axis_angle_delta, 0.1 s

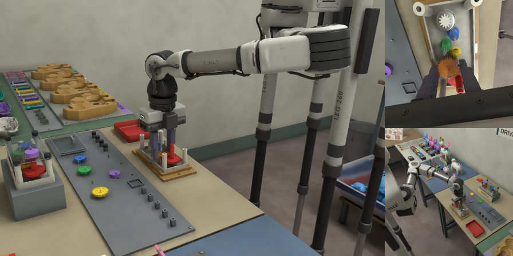R 636 21 39, 0 0 -100, -100 -8 0, 36. Base. Camera 1036 792 457, -50 -78 -38, -85 53 3

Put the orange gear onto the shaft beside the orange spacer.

position: 0.0 0.0 -0.1; rotation: -1.00 0.09 0.00 0.5; gripper: 5.1
